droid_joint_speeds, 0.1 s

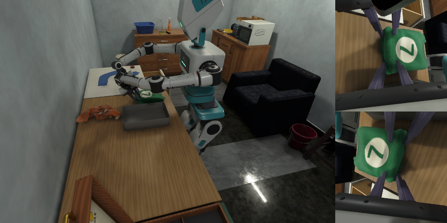R joints 86 29 -102 63 108 -100 -63, 463 -230 849, -46 -1 -89, 88 12 -46, 34. L joints 79 -6 -91 43 115 -83 -33, 456 -115 854, -40 -35 -85, -88 -12 46, 34. Torso joints 347. Base. Camera 494 1107 1592, -18 -79 -58, -98 20 2

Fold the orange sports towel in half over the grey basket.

[0.12, 0.05, -0.08, 0.16, -0.03, 0.17, 0.08, 0.74, 0.07, 0.11, -0.01, 0.23, -0.10, 0.17, 0.05, 0.74, 0.003, 0.000, 0.000, 0.00]
